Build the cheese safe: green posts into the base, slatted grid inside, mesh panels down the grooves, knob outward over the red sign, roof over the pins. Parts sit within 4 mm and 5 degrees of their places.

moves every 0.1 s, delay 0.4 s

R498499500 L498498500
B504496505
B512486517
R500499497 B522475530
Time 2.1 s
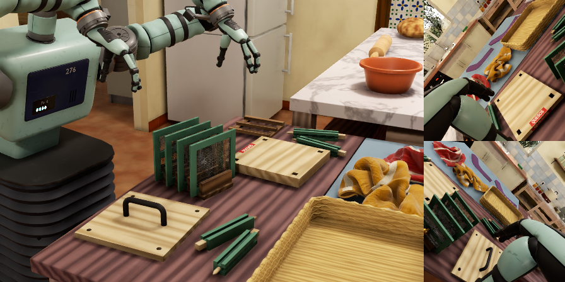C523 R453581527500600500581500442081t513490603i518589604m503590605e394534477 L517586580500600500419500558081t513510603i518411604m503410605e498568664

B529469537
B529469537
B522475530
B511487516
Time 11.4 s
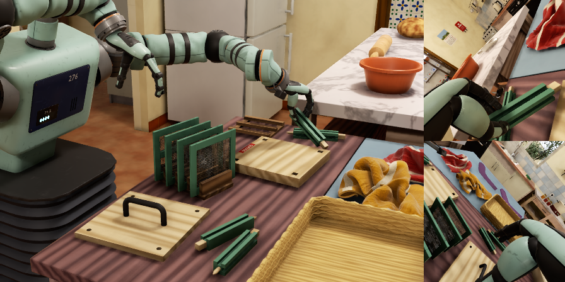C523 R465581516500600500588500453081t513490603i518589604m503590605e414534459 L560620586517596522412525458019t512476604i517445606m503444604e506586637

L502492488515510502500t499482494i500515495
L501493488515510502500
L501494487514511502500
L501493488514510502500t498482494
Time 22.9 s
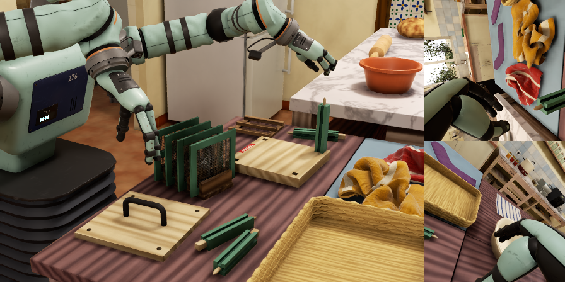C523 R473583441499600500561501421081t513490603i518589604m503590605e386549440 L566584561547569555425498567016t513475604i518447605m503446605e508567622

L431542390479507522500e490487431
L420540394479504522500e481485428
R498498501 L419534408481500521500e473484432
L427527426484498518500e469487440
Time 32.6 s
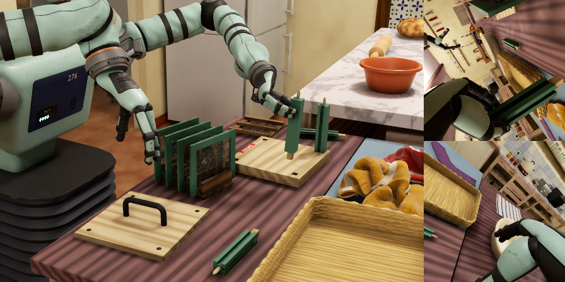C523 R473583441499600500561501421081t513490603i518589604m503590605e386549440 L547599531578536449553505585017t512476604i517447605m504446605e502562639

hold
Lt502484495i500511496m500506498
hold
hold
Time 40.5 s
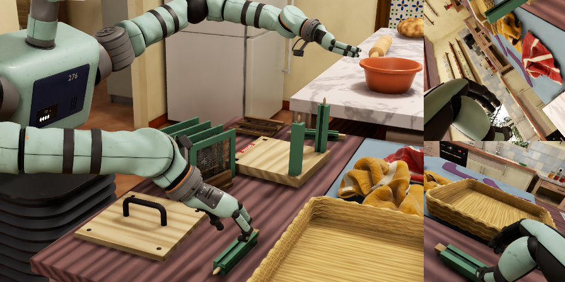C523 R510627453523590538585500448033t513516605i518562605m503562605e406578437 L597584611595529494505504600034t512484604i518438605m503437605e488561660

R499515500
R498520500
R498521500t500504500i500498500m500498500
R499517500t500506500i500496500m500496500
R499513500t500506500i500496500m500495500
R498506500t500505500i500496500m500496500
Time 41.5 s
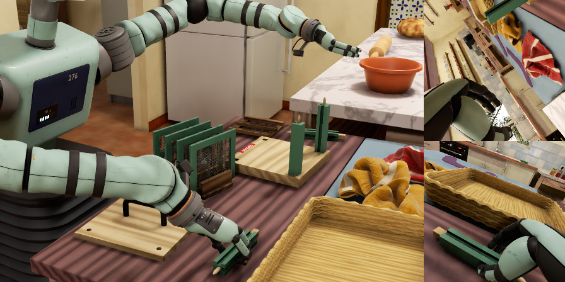C523 R510639453523590538585500448025t513521605i518559605m504559605e407585437 L597584610595529494505504600034t512484604i518438605m503437605e488561660

Rt501514496i500494498m500497499
Rt501520494i499491497m500494498
Rt502517494
Rt502517495i499489497m500493498
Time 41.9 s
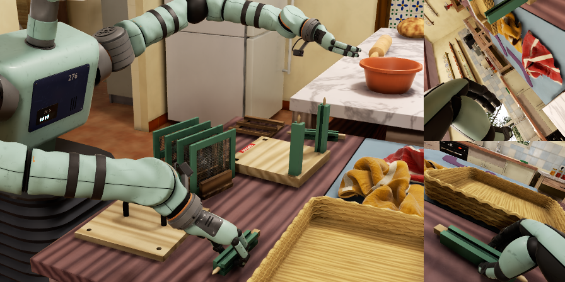C523 R510639453523590538585500448021t513522605i518556605m503556605e407585437 L597584611595529494505504600034t512484604i518438605m503437605e488561660

hold
R499497500t501516495
R499492500
R499484500
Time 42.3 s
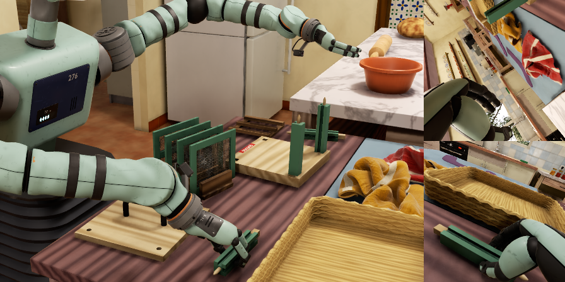C523 R510639453523590538585500448018t513525604i517556605m503556605e407585437 L597584611595529494505504600034t512484604i518438605m503437605e488561660

R499476501
R498469501
R498464500
R499461500
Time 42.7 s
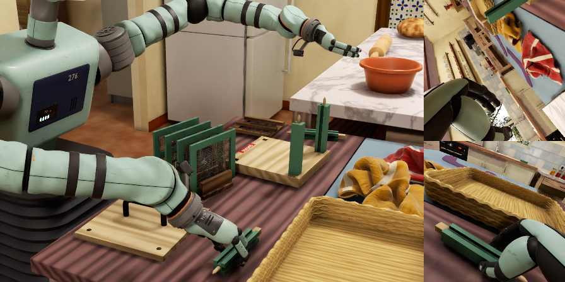C523 R510638453523590538585500448018t513525604i517555605m503556605e407584437 L597584611595529494505504600034t512484604i518438605m503437605e488561660

R499465501500499500500
R499472500
R499483499
hold
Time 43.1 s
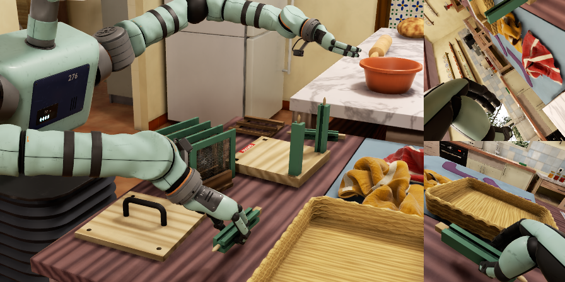C523 R510626453523590538585500448018t513525604i517555605m503556605e406578436 L597584611595529494505504600034t512484604i518438605m503437605e488561660

hold
hold
B501503500
B502511500
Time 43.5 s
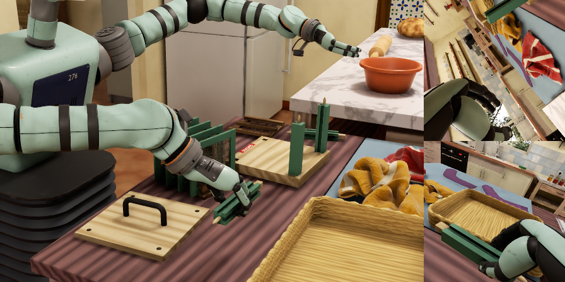C523 R510614453522590538586500448018t513525604i517555605m503556605e406573437 L597584611595529494505504600034t512484604i518438605m503437605e488561660

Rt500517495 B505522500
R501498504 B507534500
B509544500
B511551499
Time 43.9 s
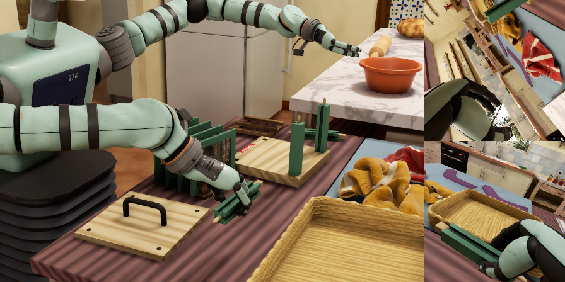C523 R510614453523590538586500448018t513525604i517555605m503556605e406573437 L597583611596529494505504600034t512484604i518438605m503437605e488561660

B512557499
B513561500
B513562500
L499498500 B513560500
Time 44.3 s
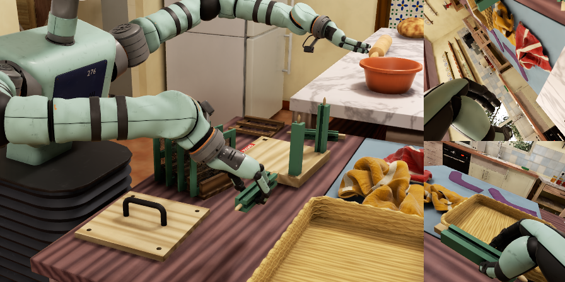C523 R521614466523590538586500448018t513525605i517555605m503556605e415573448 L608584624595529494505504600034t512484604i518438605m503437605e497561671

B512557500
B511551500
B509543499
B507533499
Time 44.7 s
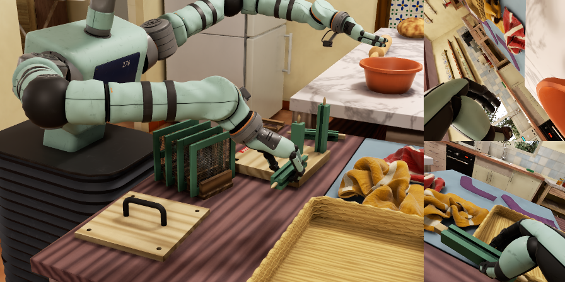C523 R539614487523590538585500448018t513525605i517555605m503556605e432573469 L626584645595529494506504600034t512484604i518438605m503437605e515561692

B505522500
B502511500
hold
hold
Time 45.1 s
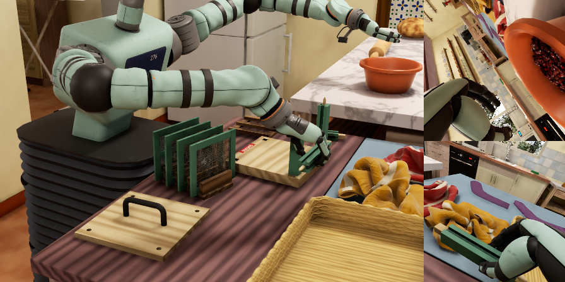C523 R553614504522590537585500448018t513525605i517555605m503556605e447573487 L641584662595529493506504600034t512484604i518438605m503437605e530561710

hold
hold
hold
hold
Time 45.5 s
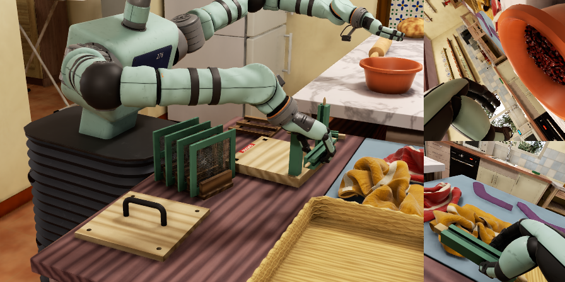C523 R555614507523590538585500448018t513525605i517555605m503556605e451573492 L643583664595529493506504600034t512484604i518438605m503437605e534561715

hold
hold
hold
R499491500
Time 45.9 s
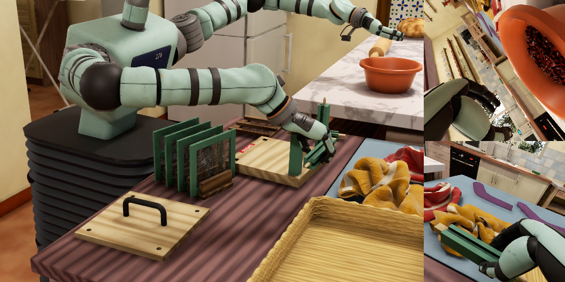C523 R556614507523590538585500448018t513525605i517555605m503556605e451573492 L643584665595529493506504600034t512484604i518438605m503437605e534561714

R499482500
R498472500
R498464501
R498456501
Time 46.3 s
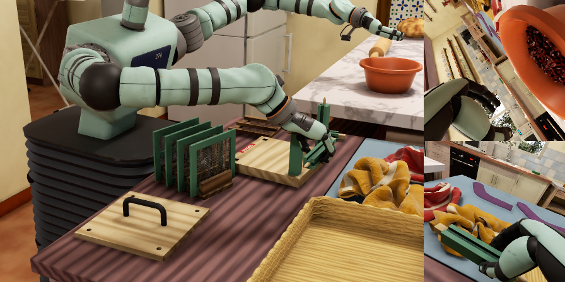C523 R555614507523590538585500448018t512525605i517555605m503556605e451573492 L643584664595529493506504600034t512484604i518438605m503437605e534561714

R499451500
R499449500
R497449503498500501500
R492457509493500504500
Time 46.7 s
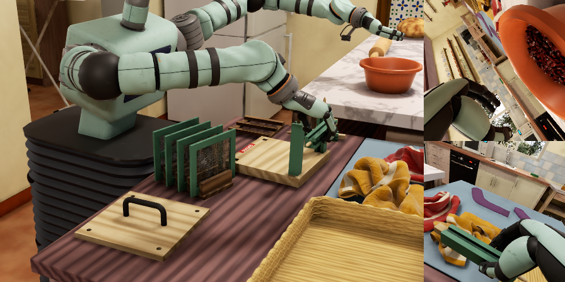C523 R555601507523590538585500448018t512525605i517555605m503556605e451568492 L643584664595529493506504600034t512484604i518438605m503437605e534561714

R488469515489500507500
R486485518486500508500
R485501520485500509500
R485508520485500510500
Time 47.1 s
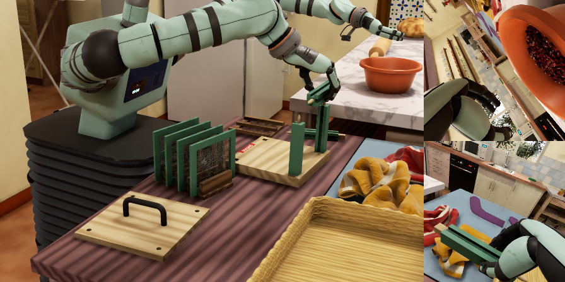C523 R555579508521591535585500448018t512525605i517555605m503556605e452559495 L643584664595529493506504600034t512484604i518438605m503437605e534561714

R485509520485500510500
R484510520485500509500
R484510520485500509500
R484510520485500510500
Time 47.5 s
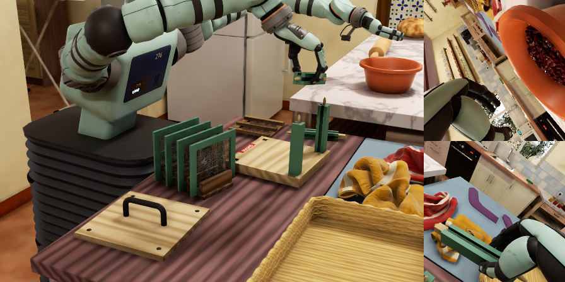C523 R548576517507599512585500448018t512525605i517555605m503556605e454548501 L643584664595529493506504600034t512484604i518438605m503437605e534561714

R485510520485500510500
R485510520485500510500
R484510520485500510500
R484511519485500509500
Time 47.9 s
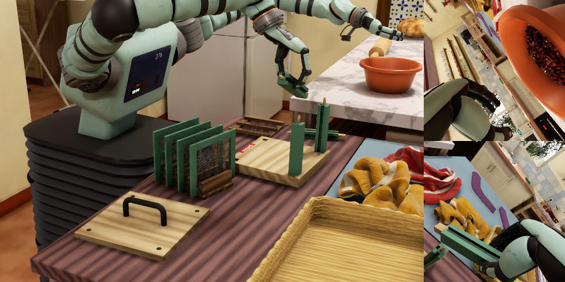C523 R542581524495599491585500448018t512525605i517555605m503556605e456543505 L643584664595529493506504600034t512484604i518438605m503437605e534561714

R485511519485500509500
R485511520485500510500
R484511520485501510500
R484511520485500509500
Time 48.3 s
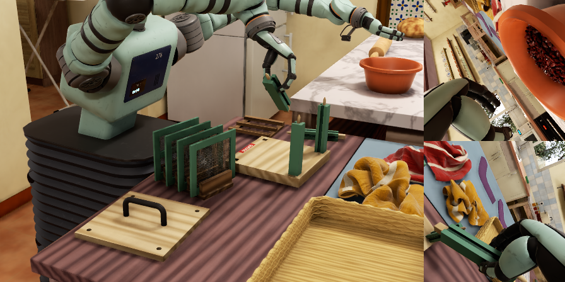C523 R535586532480593468585500448018t512525605i517555605m503556605e462536513 L643584664595529493506504600034t512484604i518438605m503437605e534561714

R485511520485500509500
R484511519485500510500
R484512519485500510500
R485513518486500509500
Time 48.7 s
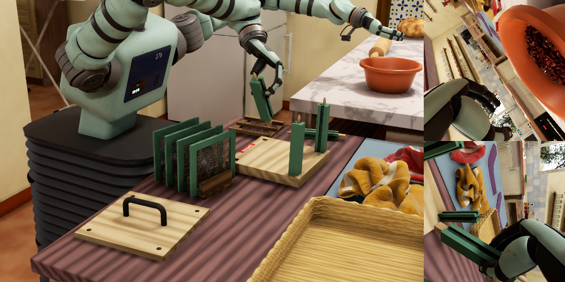C523 R528591540468579447585500447018t513525605i517555605m503556605e469530526 L643584664595529493506504600034t512484604i518438605m503437605e534561714

R486515517487501508500
R489521513490501506500
R492525508494500504500
R495523504497500502500e516519507
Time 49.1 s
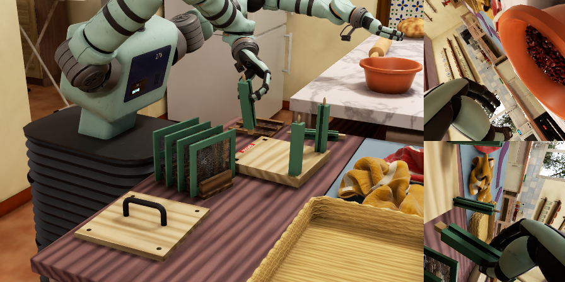C523 R521596549458558431585500448018t513525605i517555605m503556605e477528543 L643584664595529493506504600034t512484604i518438605m503437605e534561714

R497516501
R498508500500500500500
hold
hold
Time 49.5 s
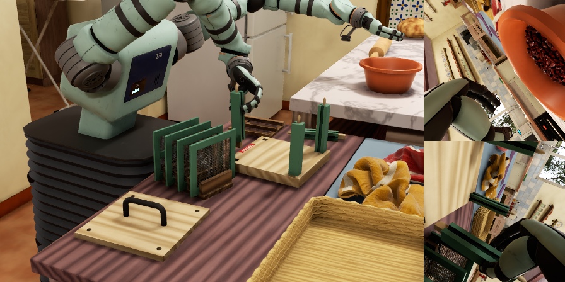C523 R517607554453544424585499447018t513525605i517555605m503556605e486534556 L643584664595529493506504600034t512484604i518438605m503437605e534561714

hold
R499501499499501501500
R499503499497502503500
R499503499497502504500
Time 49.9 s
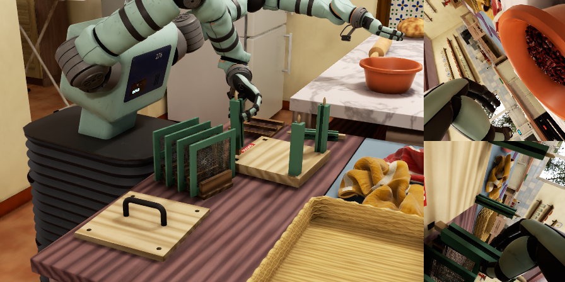C523 R517609554453544424585500447018t513525605i517555605m503556605e487536557 L643584664595529493506504600034t512484604i518438605m503437605e534561714

R499503499497502503500t500516494i501490497m500493497
R499504499
R499503500
R498503500500500500500
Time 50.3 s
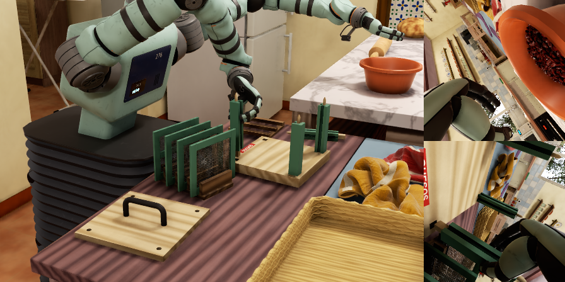C523 R517610554450540423584501445018t513525605i517555605m503556605e488537558 L643584664595529493506504600034t512484604i518438605m503437605e534561714

R498503500
hold
hold
Rt504516495i499491497
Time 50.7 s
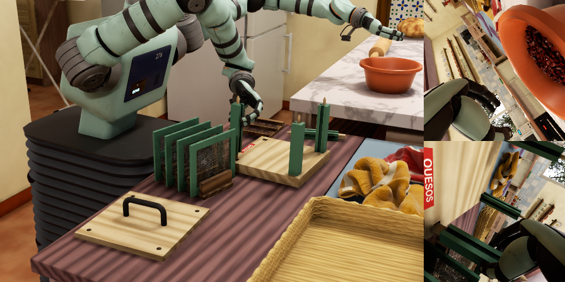C523 R517612554448537423583501444018t512524604i518554605m503556605e489539560 L643584664595529493506504600034t512484604i518438605m503437605e534561714

hold
R498500499
R498497499
R498494499
R499495499501502498500
R499498499501504496500
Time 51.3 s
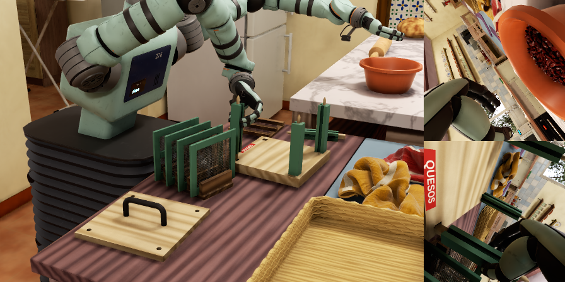C523 R517613554448537423583501444018t510525604i518554605m502556605e490540561 L643584664595529493506504600034t512484604i518438605m503437605e534561714

R499501499500503497500
R499503499
R499504499
R498504500
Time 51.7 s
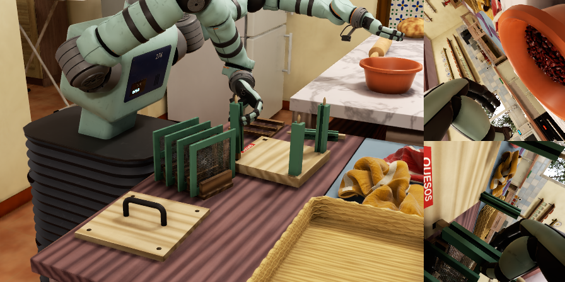C523 R517612553447538424582501443018t513524604i518554605m503555604e489539560 L643584664595529493506504600034t512484604i518438605m503437605e534561714

hold
hold
R499502498t505517495m501493498
hold
